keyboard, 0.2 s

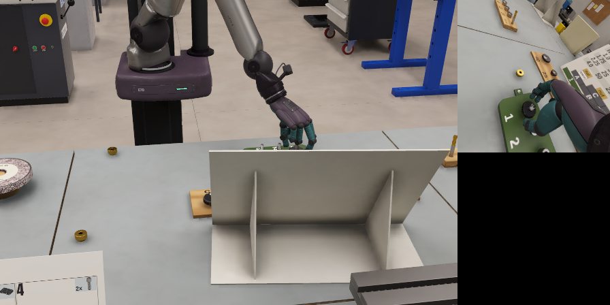R 180 654 1281, 2 100 2, 79 -1 -61, 46, tips 15 17 124, 24 77 126, 6 77 125, -10 40 65, -22 40 58. Base. Camera 699, 0 47 88, 100 0 0

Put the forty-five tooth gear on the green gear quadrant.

> d2 r25 s9 k2 e1 l3 z12 thumb 0 -9 1 index 0 8 0 middle 0 9 1
